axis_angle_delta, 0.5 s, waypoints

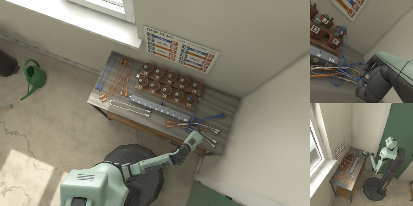R 463 -327 68, 28 -20 -94, 86 -38 34, 0, tips 22 42 129, 25 69 131, 8 54 76, -13 52 67. Base. Camera 231 -148 1519, 22 10 -97, 38 -92 0

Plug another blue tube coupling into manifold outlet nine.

position: -0.7 -2.4 -1.4; rotation: -0.41 0.36 0.84 24.9; gripper: 0.0; thumb: 0.1 0.9 -0.5; index: 0.2 -0.9 -0.5; middle: 0.0 0.0 -0.1; ring: 0.0 -0.1 0.0
base: 0.0 0.0 0.0
